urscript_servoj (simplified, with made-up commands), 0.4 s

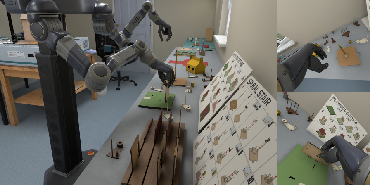R joints -5 54 -69 84 7 -81 64, 516 127 99, 20 4 -98, 96 20 20, 0, tips 15 40 123, 23 53 125, 5 52 125, -10 40 59, -21 39 54. L joints 95 70 -45 105 62 -101 19, 359 521 281, 2 -1 -100, -87 -49 -1, 18, tips 15 -30 125, 23 -63 125, 6 -63 125, -10 -40 66, -21 -39 60. Torso joints 560. Base. Camera 817 -878 438, -40 85 -35, 91 42 0
right: servoj([-0.0912, 0.9501, -1.2051, 1.4644, 0.1286, -1.4193, 1.1189])
right: rq_move(255)
right: set_thumb([0.015, 0.040, 0.123])
right: set_index([0.023, 0.053, 0.125])
right: set_middle([0.005, 0.052, 0.125])
right: set_ring([-0.010, 0.040, 0.059])
right: set_little([-0.021, 0.039, 0.054])
left: servoj([1.6544, 1.2291, -0.7889, 1.8343, 1.0820, -1.7640, 0.3269])
left: rq_move(208)
left: set_thumb([0.015, -0.030, 0.125])
left: set_index([0.023, -0.063, 0.125])
left: set_middle([0.006, -0.063, 0.125])
left: set_ring([-0.010, -0.040, 0.066])
left: set_little([-0.021, -0.039, 0.060])
set_torso([0.560])
set_base([0.000, 0.000, 0.0000])

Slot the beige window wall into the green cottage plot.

right: servoj([-0.0974, 0.9451, -1.2065, 1.4546, 0.1199, -1.4185, 1.1293])
right: set_thumb([0.019, 0.070, 0.108])
right: set_index([0.020, 0.037, 0.117])
right: set_middle([0.005, 0.037, 0.116])
right: set_little([-0.020, 0.039, 0.054])
